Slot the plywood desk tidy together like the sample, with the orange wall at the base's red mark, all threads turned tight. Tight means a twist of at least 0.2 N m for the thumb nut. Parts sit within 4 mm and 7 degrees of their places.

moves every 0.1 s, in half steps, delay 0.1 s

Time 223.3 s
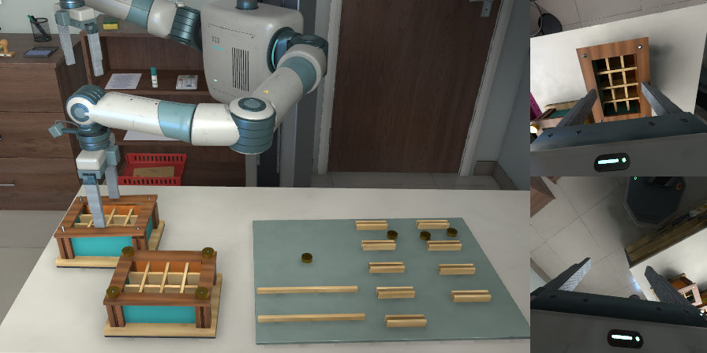C532 R379626601500600500577500436128e344580675 L415675495500600500502500600106e500616493

hold
hold
L503498498
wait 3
L503500501
L503504501
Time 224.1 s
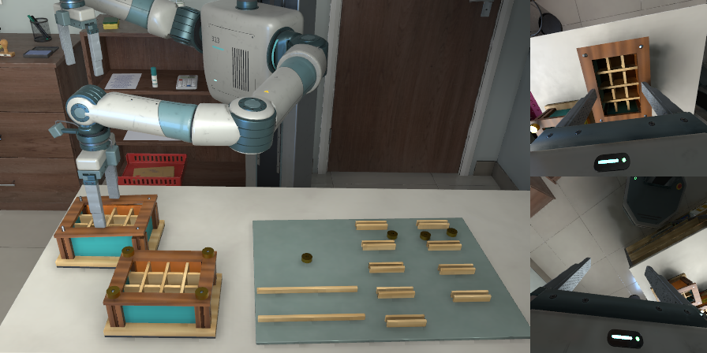C532 R379626601500600500577500436128e344580675 L416675495500600500502500600106e501616493

L503508501
L503512501
L503512501
L503512501
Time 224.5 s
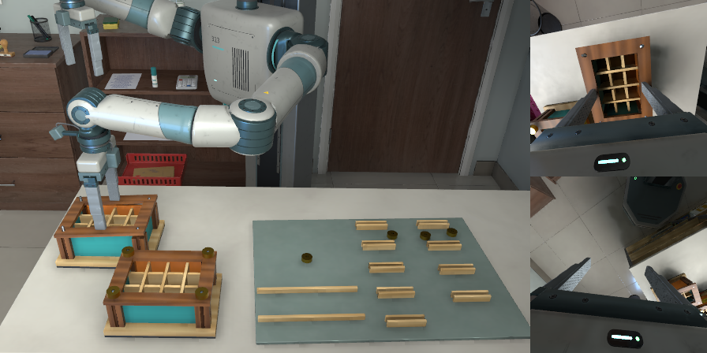C532 R379626601500600500577500436128e344580675 L416676495500600500502500600106e501617493

L503516501
L503520501
hold
hold
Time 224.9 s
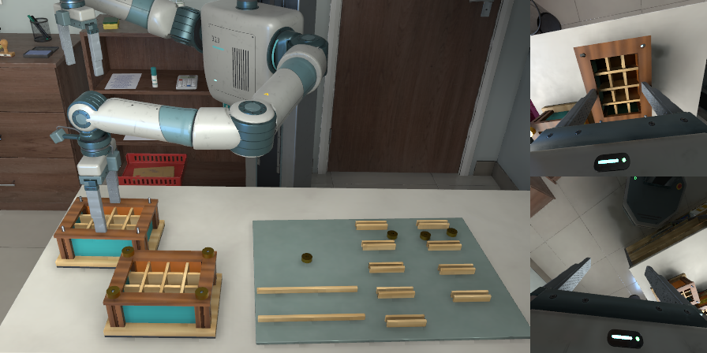C532 R379626601500600500577500436128e344580675 L416678495500600500502500600106e501618493

L503480501
L510456501500498500500
L547446504501494502500
L592458505501490502500
L627478505500482500500
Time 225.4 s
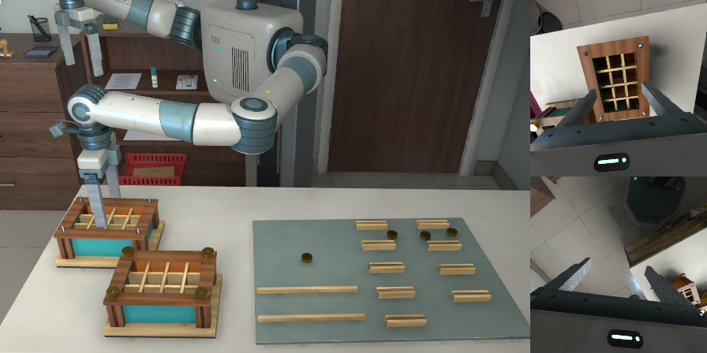C532 R378626601501600500577500436128e344580675 L420672495500600500500500600106e507615490

L639490504500474500460
L640498506502466499460
L638498507502462499460
L638498507502460499478
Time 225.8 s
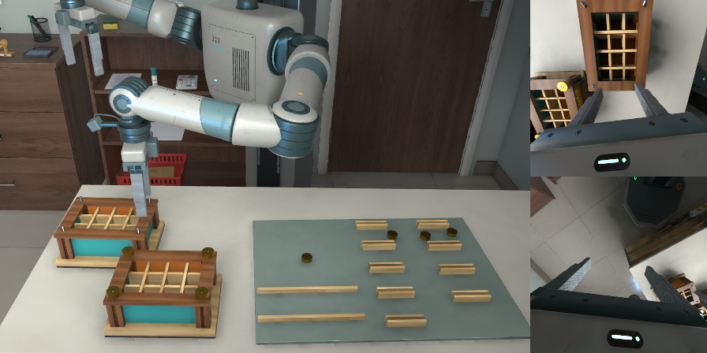C532 R379626601500600500577500436128e344580675 L443670496499600500484500599066e530615486

L640498506502458499500
L641500505502456499500
L640500506502456499500
L638500507502454499500
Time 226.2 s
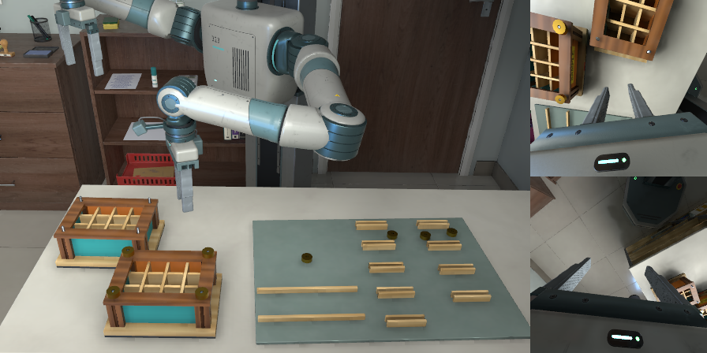C532 R379626601500600500577500436128e344580675 L467670496499600500459500591044e555616487

L637498506501454497500
L635498507501454497500
L633498508502454499500
L633500508502454499500
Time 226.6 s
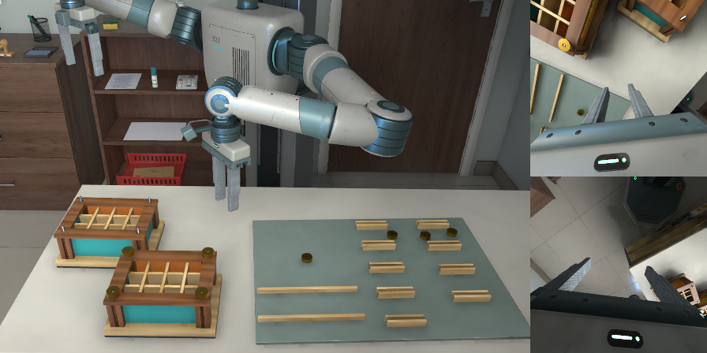C532 R379626600500600500577500436128e344580675 L491670497499600499435500576044e579616494

L632500506502454499500
L632498506501456497500
L631498507501456497500
L633498508502454499500
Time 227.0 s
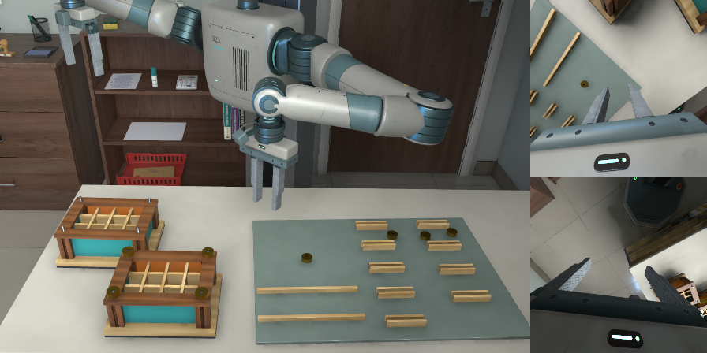C532 R379626600500600500577500436128e344580675 L515670498499600500417499555044e602614507

L633498508500454500500
L635498507500456500500
L636498508499458498500e599486613
L636498508501458497500e587490616
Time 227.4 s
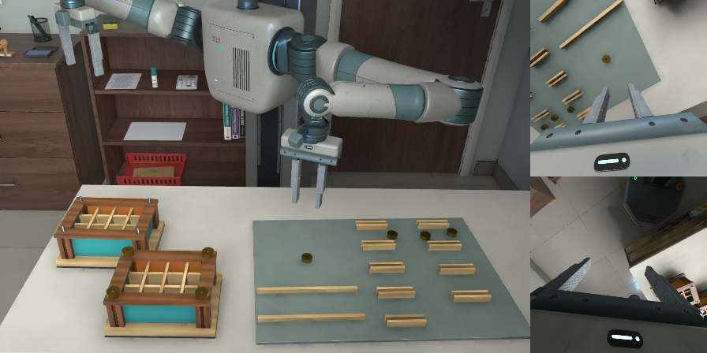C532 R379626600500600500577500436128e344580675 L542671499499600500404499527044e623611527

L635498507499458498500e576492617
L635502507500460500500e569492622
L636508508500464500500
L636516508500466500500
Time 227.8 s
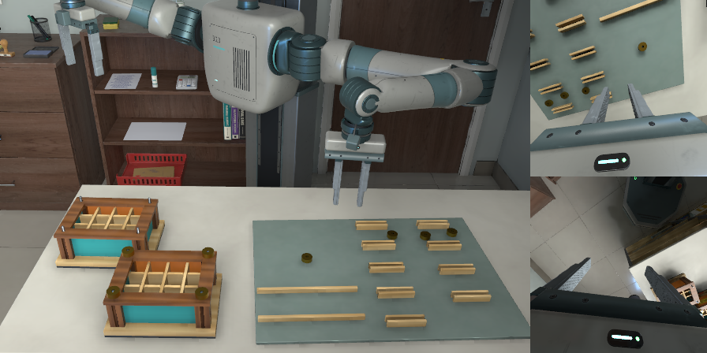C532 R379626600500600500577500436128e344580674 L566671500499600500400499502044e636609549

L633522508499466498500
L632530506501466497500e531494596
L628536506501464497500e523498584
L625542506499464498500e518500580
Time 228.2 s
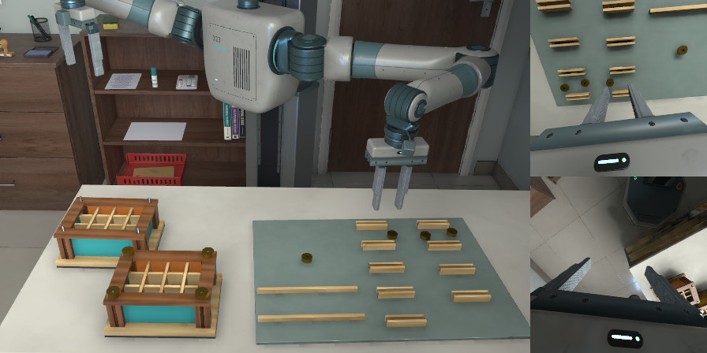C532 R379626600500600500577500436128e344580674 L587676500499600500401499484044e642608567

L616546506499466498500e514498569
L596540507499472498500e508502547
L566526504499482498500e505502532
L535514504e503504517
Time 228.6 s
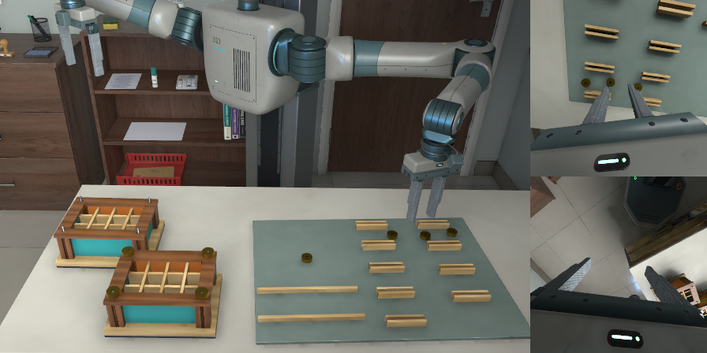C532 R379626600500600500577500436128e344580674 L607684501499600500407499464044e644608577

L515506502499496498500e501502506
hold
hold
L499498503
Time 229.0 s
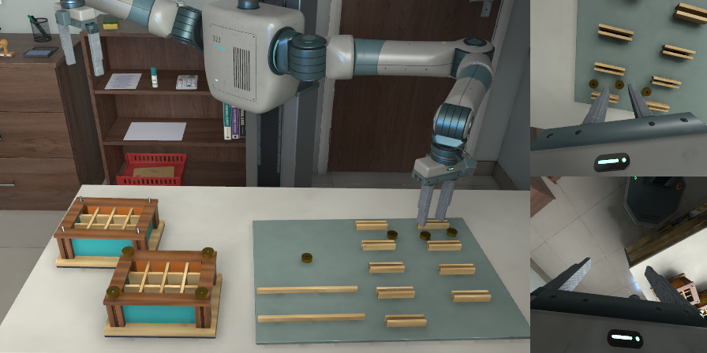C532 R379626600500600500577500436128e344580674 L609685501500600500407500462044e644608578

hold
L499498503
L498498504
L496498505
hold
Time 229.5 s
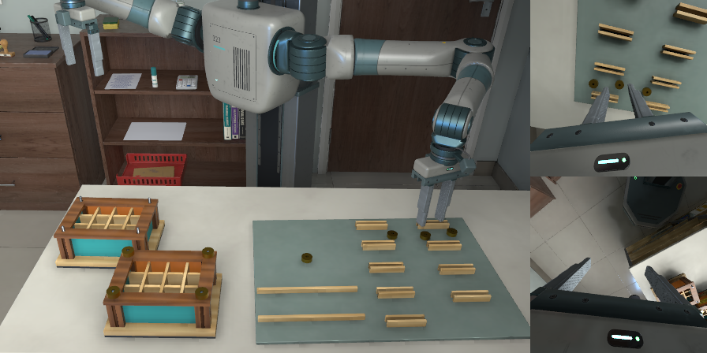C532 R379626600500600500577500436128e344580674 L609685501500600500407500462044e644608578

hold
hold
L498514501500502500500
L498530501
L498546501501502502500
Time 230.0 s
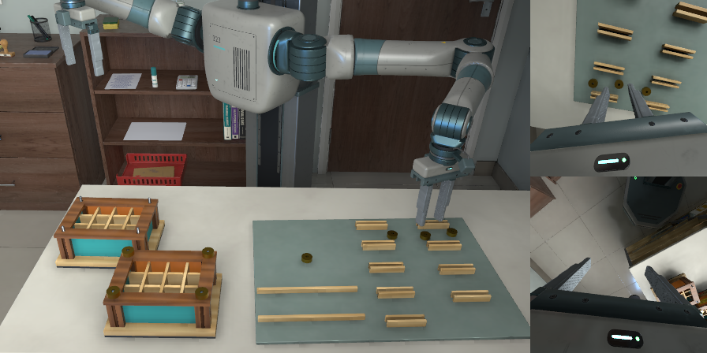C532 R379626600500600500577500436128e344580674 L609686501500600500407500463044e644608578

L499550503
L500546504e500514496
L499538503
L499522503
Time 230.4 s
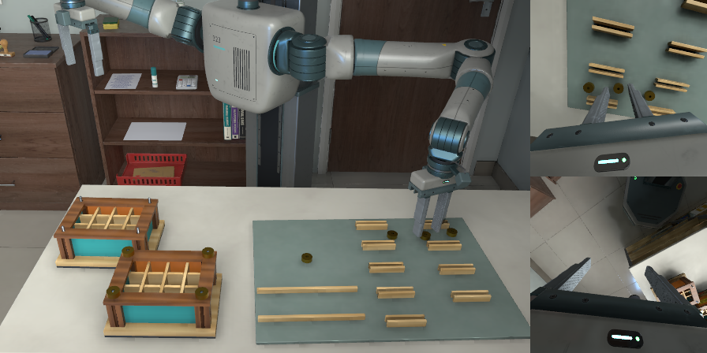C532 R379626600500600500577500436128e344580674 L609696502499600500407499463044e644610577

hold
hold
L501498502499500498460
L501498502500500500460
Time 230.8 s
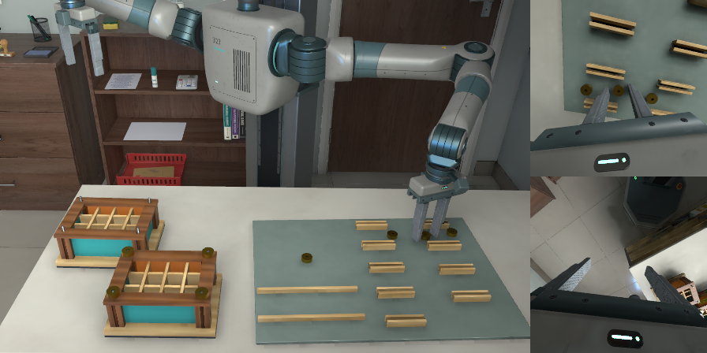C532 R379626600500600500577500436128e344580674 L609697502499600500407500463026e644610576

L501498502500500500474
hold
hold
L499498503
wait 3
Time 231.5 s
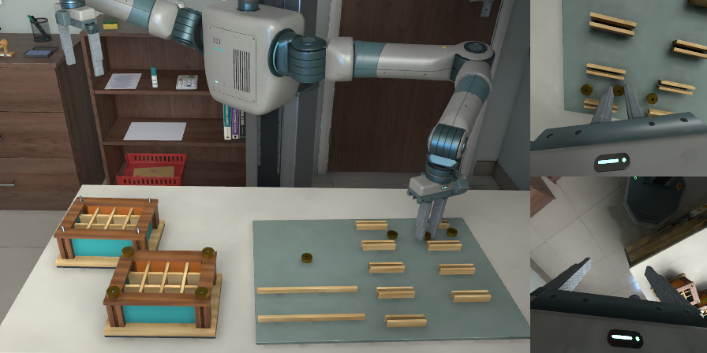C532 R379626600500600500577500436128e344580674 L609697502499600500407500463024e644610576

hold
L497472502
L488446500
L455432492
L416436486e490496450
L386454478e484506421
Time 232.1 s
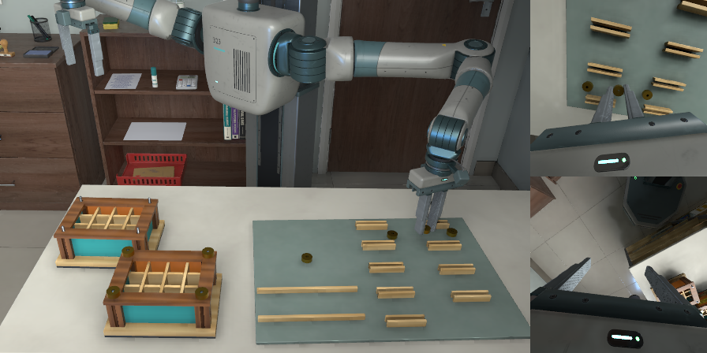C532 R379626600500600500577500436128e344580674 L604689501499600500407499463024e644608573

Re500500500 L372470475500498500500e478508406
L368480475500496500500e473508397
L367484478500496500500e464510391
L366480476499496503500e454512385
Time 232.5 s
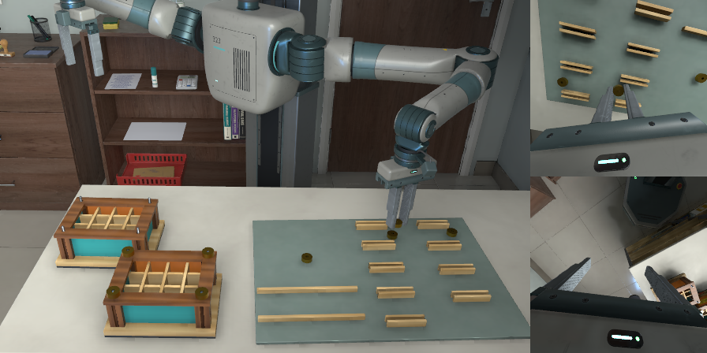C532 R379626600500600501577500436128e344580674 L582684496500600500408500462024e639610556

L368480475501494502500e447512382
L368482475501494502500
L368482475500494500500
L367482478498494501500
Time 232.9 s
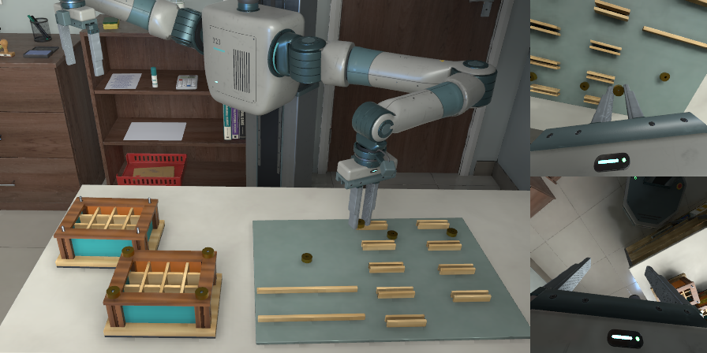C532 R379626600500600500577500436128e344580674 L555680491500600501409500458024e628612535

L367482478498494501500
L368480475498494501500
L368482475500494500500
L368482475500494500500e392510400
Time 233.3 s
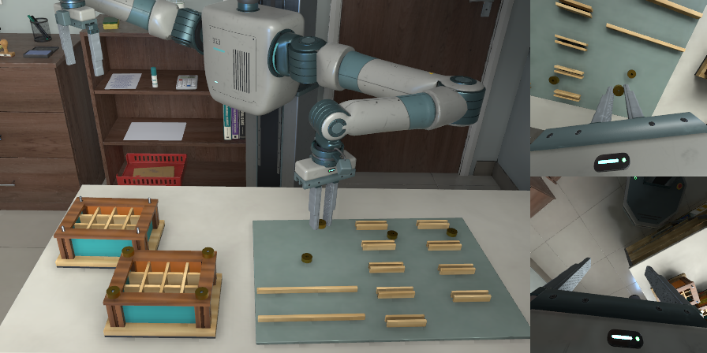C532 R379626600500600500577500436128e344580674 L532678486500600500411500455024e612615515

L366482476500494500500e387504407
L366480476498494501500e383498416
L366480476498494501500
L369482477498494501500
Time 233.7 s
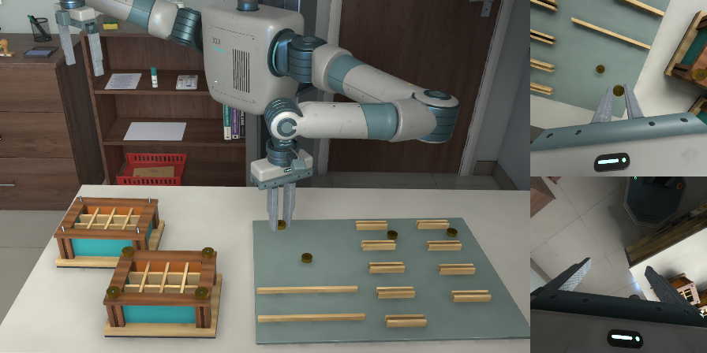C532 R379626600500600500577500436128e344580674 L511675482500600500412500452024e590615499

L369482477498494501500
L368482475499494503500
L368480475498494501500
L368482475498494501500
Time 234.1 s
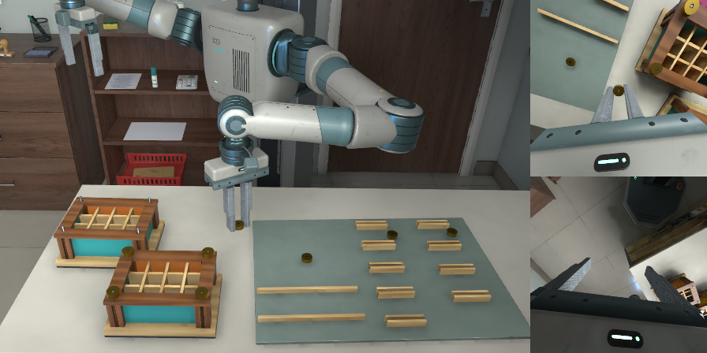C532 R379626600500600500577500436128e344580675 L484672477500600501415500448024e568615490

L368482475
L368484475498496501500
L368484475498496501500e364488489
L368488480498496501500e364486496
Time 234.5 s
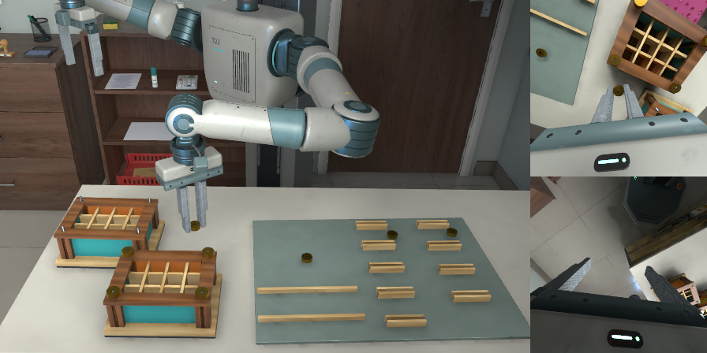C532 R379626600500600500577500436128e344580675 L460669472500600501416501446024e543614486

L367492482498494501500
L367496490
L365498498498494501500
L366498502
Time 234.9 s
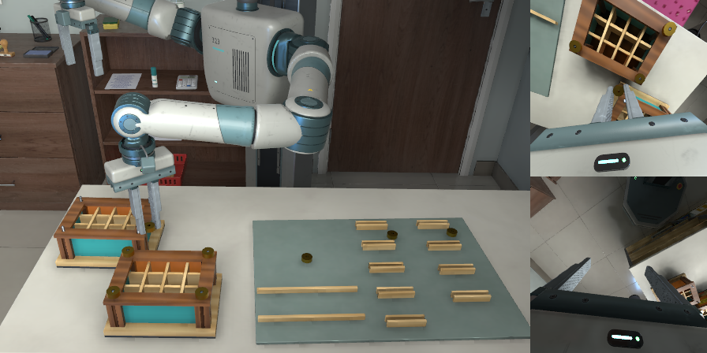C532 R379626600500600500577500436128e344580675 L439668470501600501418501443024e519612488

L365498505497494502500
L365498505497494502500
L367498509
L374500523498496501500
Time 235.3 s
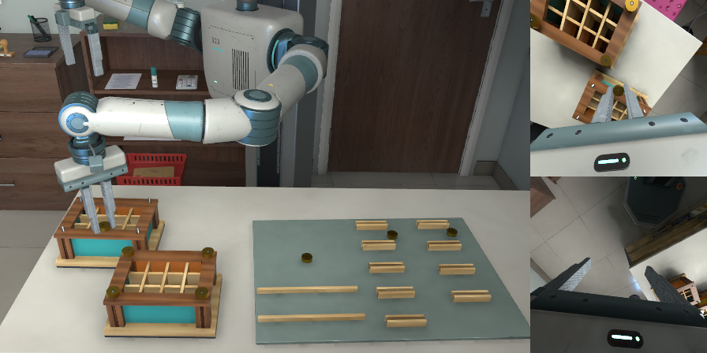C532 R379626601500600500577500436128e344580675 L412668471500600501420501440024e493610496

L387502541497496502500
L417504548497496502500
L448504546
L478502530499498503500
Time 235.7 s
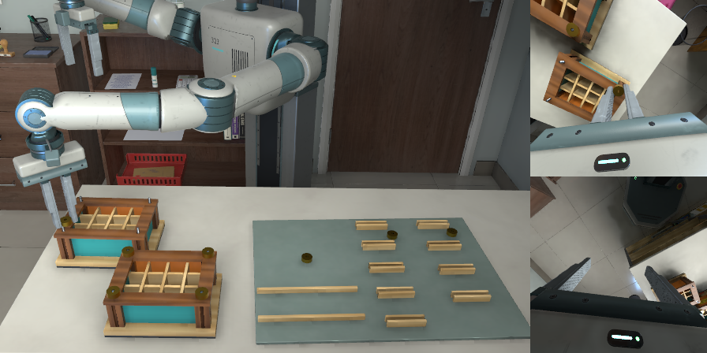C532 R378626601500600500577500436128e344580675 L395669479500600499421500438024e476609506

L495500515501498502500
hold
hold
hold
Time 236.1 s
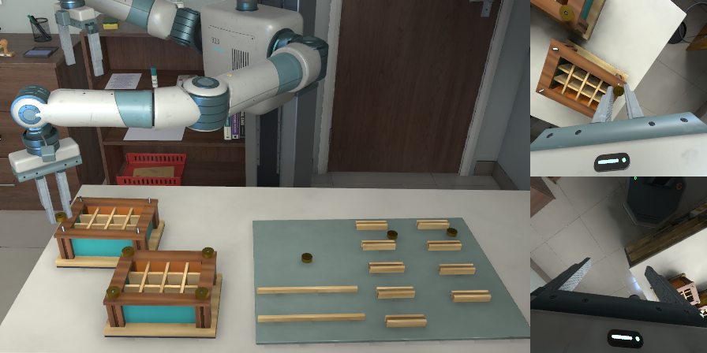C532 R379626601500600500577500436128e344580675 L394670480500600500422500438025e475610506

hold
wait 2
L506498499
hold
L507498500
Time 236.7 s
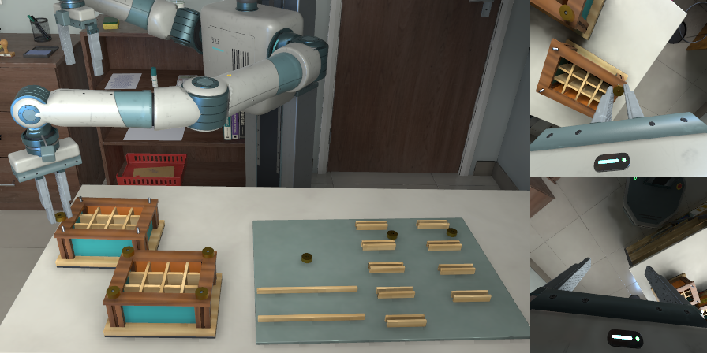C532 R379626601500600500577500436128e344580675 L394670480500600500422500438025e476610506

hold
hold
hold
L503504501
L501510502
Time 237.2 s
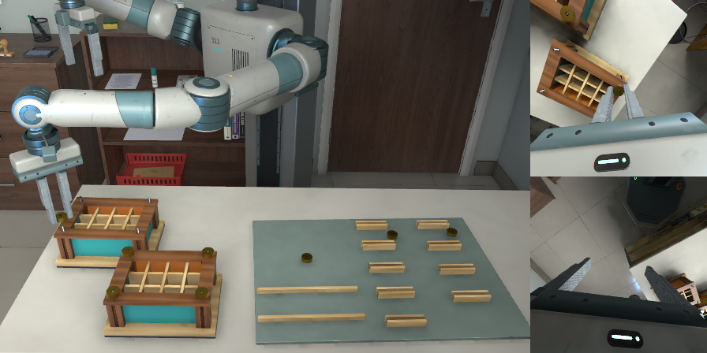C532 R379626601500600500577500436128e344580675 L394670480500600500422500438025e476610506

L501516502501500502500
L501516502
L503512501
L503508501
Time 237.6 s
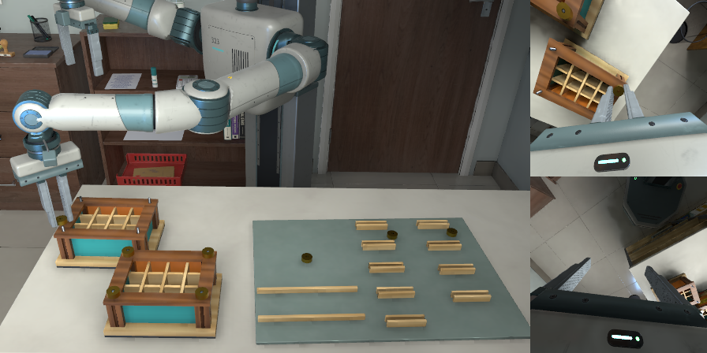C532 R379626601500600500577500436128e344580675 L394673480499600500422500438025e476612505

L503508501
L503508501
hold
hold
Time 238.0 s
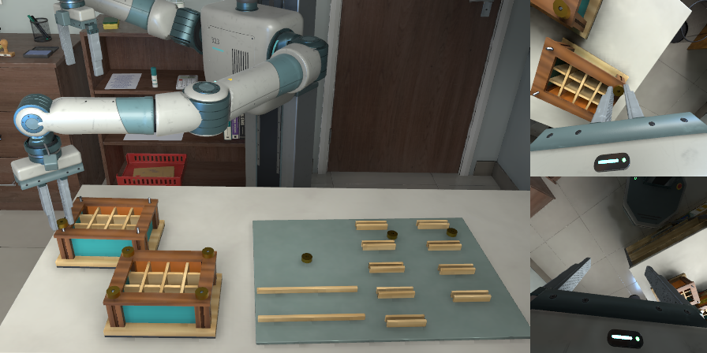C532 R379626601500600500577500436128e344580675 L394674480499600500422500438025e476613505

hold
hold
L505500501
L505502501500506500500
L503502501500532500500
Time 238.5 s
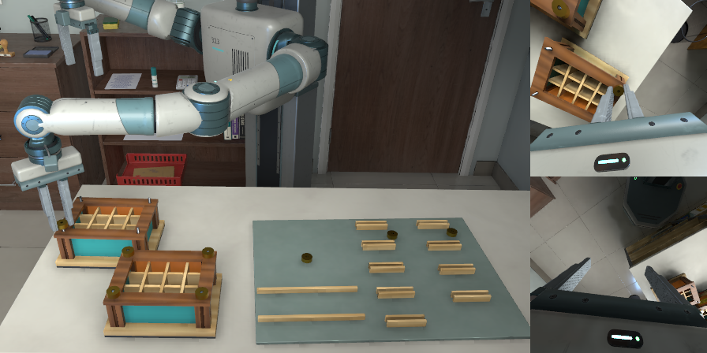C532 R379626601500600500577500436128e344580675 L394675480499600500421499438025e476613505

L503502501500564500500
L503502501500586500500
L504502502498594501500
L504502502498594501500
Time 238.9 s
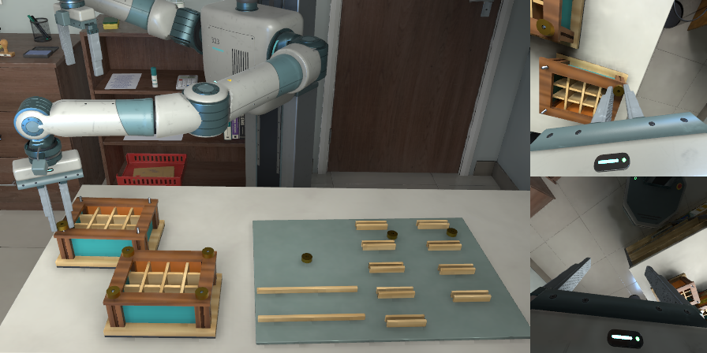C532 R379626601500600500577500436128e344580675 L394676480499600501402500479025e476613506

L503502501498594501500
L504504500500594500500
L504502500500594500500
L504502500500596500500
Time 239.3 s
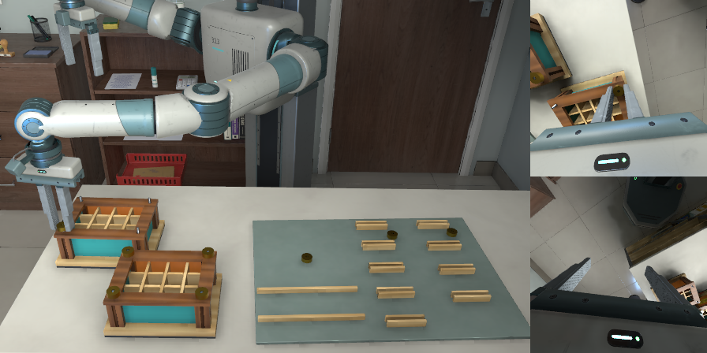C532 R379626601500600500577500436128e344580675 L394676480499600500404499529025e476613506

L503502501500596500500
L503504501500596500500
L503502501500594500500
L503502501500594500500
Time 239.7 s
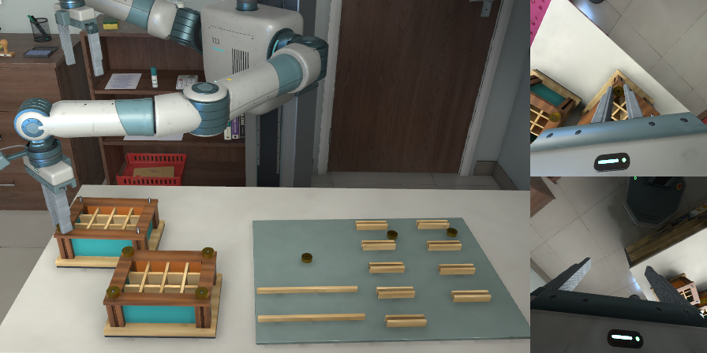C532 R379626601500600500577500436128e344580675 L394676480500600501442499582025e476613506

L503502501500594500500
L503502501500596500500
L503502501500596500500
L503502501500596500500
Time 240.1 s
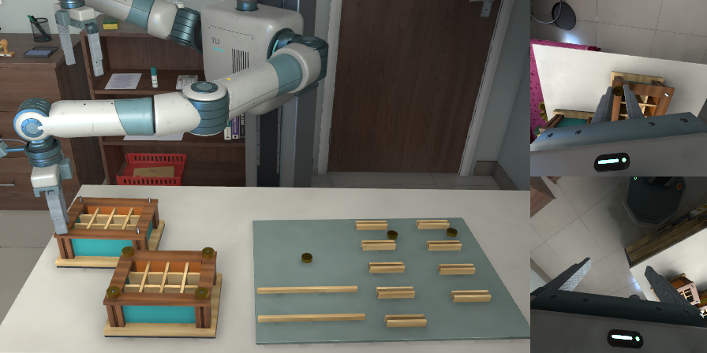C532 R379626601500600500577500436128e344580675 L394676480500600501497499600025e475612506

L503502501500594500500
L504502502500594500500
L504502502500594500500
L504502502500596500500
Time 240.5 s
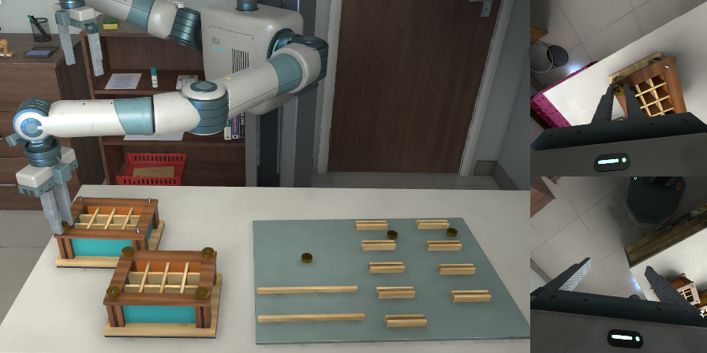C532 R379626601500600500577500436128e344580675 L394676480501600500553499585024e475612506

L504502502500596500500
L504502502500596500500
L504502502500594500500
L504502502500594500500
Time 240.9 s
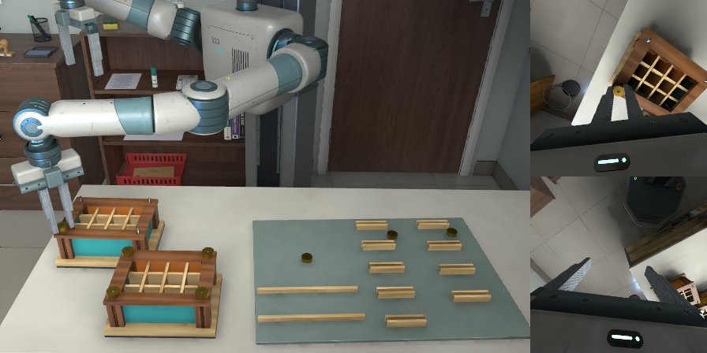C532 R379626601500600500577500436128e344580675 L394676480501600500588500548024e475612506

L504502502500596500500
L504502502500596500500
L504502502502596499500
L504502502502594499500
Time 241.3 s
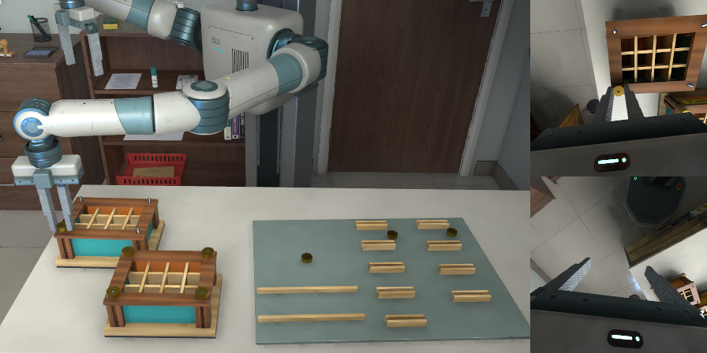C532 R379626601500600500577500436128e344580675 L394676480500600499600500491024e476612506

L504502502500594500500
L504502502500596500500
L504500502500596500500
L504502502502596499500
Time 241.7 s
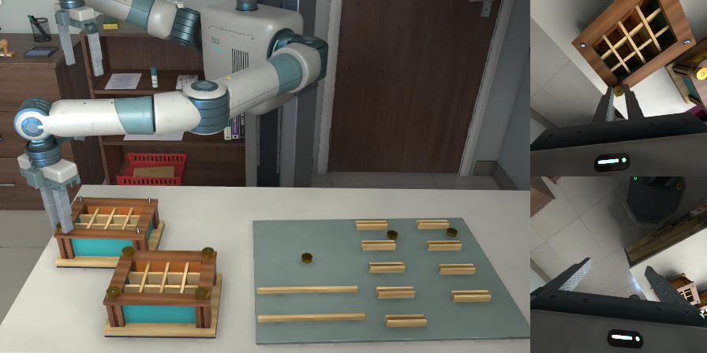C532 R379626601500600500577500436128e344580675 L394676480500600499573500432024e476612506

L505502501500580500500
L505502501500550500500
hold
hold
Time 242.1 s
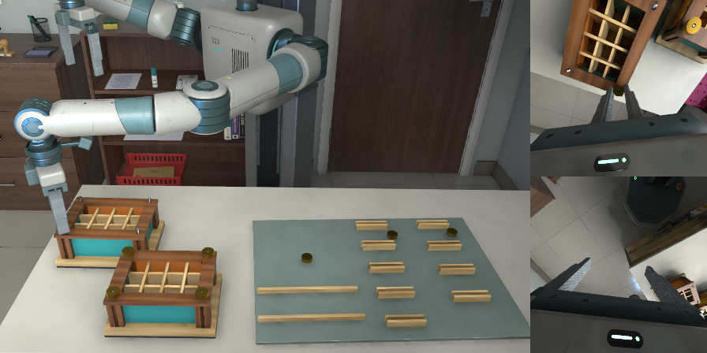C532 R379626601500600500577500436128e344580675 L394676480500600499545500411024e476612505

hold
L503498501500500500500
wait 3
L503498501500500500510
L504498500500500500509
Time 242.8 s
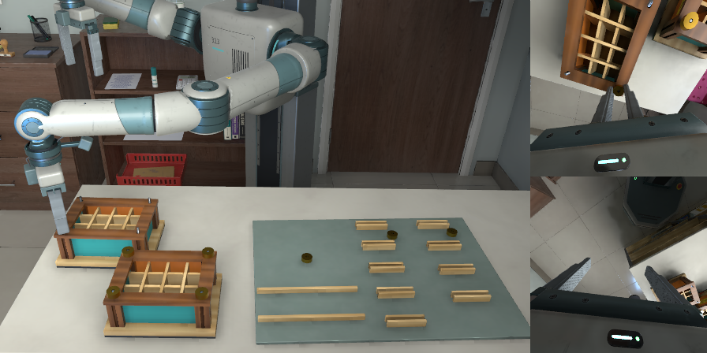C532 R379626601500600500577500436128e344580675 L394676480500600499544500410026e476612506

hold
hold
L504498502500498500500
L504498502500466500500
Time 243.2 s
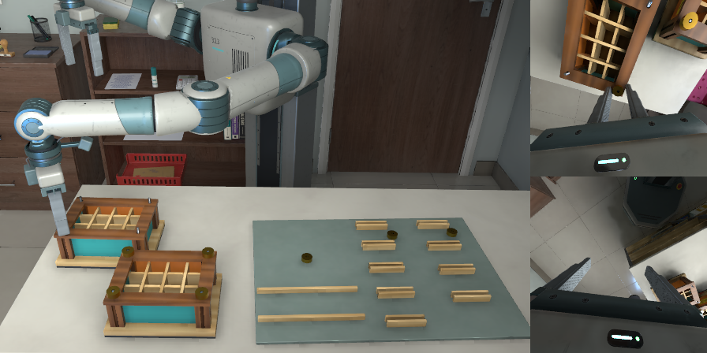C532 R379626601500600500577500436128e344580675 L394676480500600499544500410033e476612506

L504500502500422500500
L504500502500386500500
L504500502501370502500
L503498501501366502500
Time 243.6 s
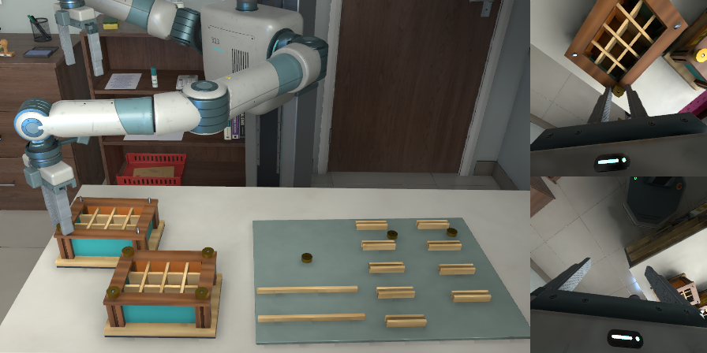C532 R379626601500600500577500436128e344580675 L394676480500600500591500458033e476612506

L503496501501366502500
L503496501500366500500
L504496502500366500500
L504496502500366500500
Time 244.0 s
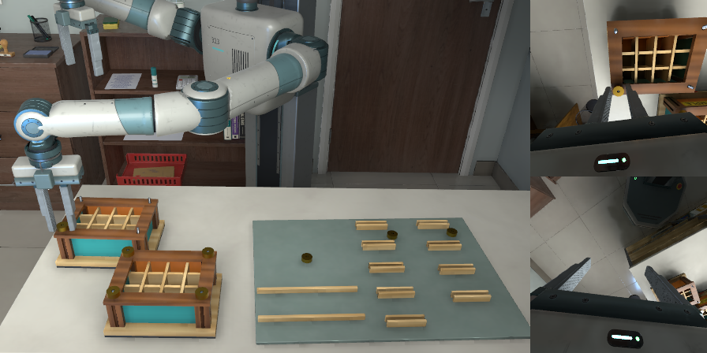C532 R379626601500600500577500436128e344580675 L394676480500600500596500529033e476612506

L503496501501366502500
L503496501501366502500
L503498501501366502500
L504498502500368500500
